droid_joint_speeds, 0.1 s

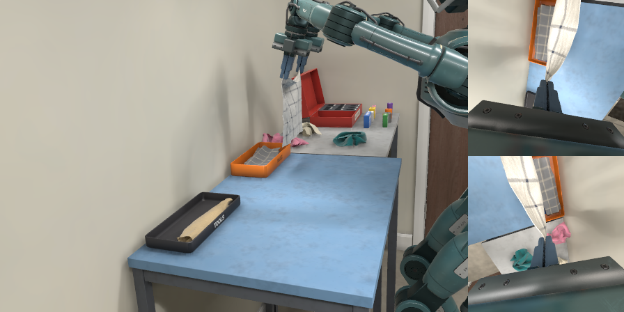R joints 113 35 -91 79 -86 94 -46, 567 -199 335, 28 -1 -96, 96 1 28, 2. L joints 116 8 -95 66 99 -90 -33, 560 13 339, 30 0 -96, -96 1 -30, 2. Torso joints 374. Base. Camera 124 1398 499, 40 -87 -28, -92 -40 -7

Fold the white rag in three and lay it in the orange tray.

[0.00, 0.01, 0.00, 0.00, 0.00, 0.00, -0.01, 1.00, -0.01, -0.01, 0.00, -0.01, -0.01, 0.00, 0.00, 1.00, 0.000, 0.000, 0.000, 0.00]
